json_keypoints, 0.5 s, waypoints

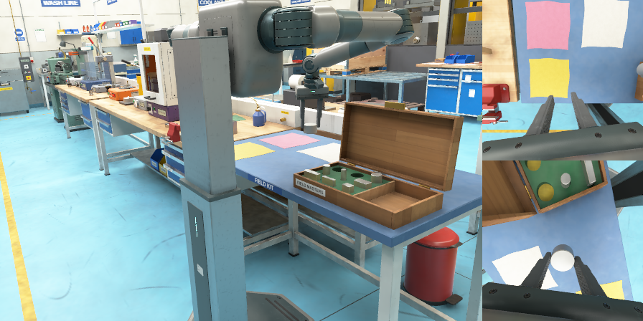R 420 81 197, 7 13 -99, -87 50 1, 55. L 361 440 368, 0 0 -100, 15 -99 0, 41. Base. Camera -699 -1171 566, 50 81 -30, 84 -53 -5
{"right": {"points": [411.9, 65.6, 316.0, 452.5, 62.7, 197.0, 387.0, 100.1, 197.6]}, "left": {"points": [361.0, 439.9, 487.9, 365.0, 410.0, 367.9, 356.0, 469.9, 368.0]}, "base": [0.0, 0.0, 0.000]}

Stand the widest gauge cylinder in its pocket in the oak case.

{"right": {"points": [358.9, 36.2, 306.4, 387.2, 13.4, 187.4, 362.9, 74.0, 187.9]}, "left": {"points": [360.7, 439.8, 487.8, 364.8, 410.0, 367.8, 355.8, 469.9, 367.9]}, "base": [0.1, 0.0, 0.000]}
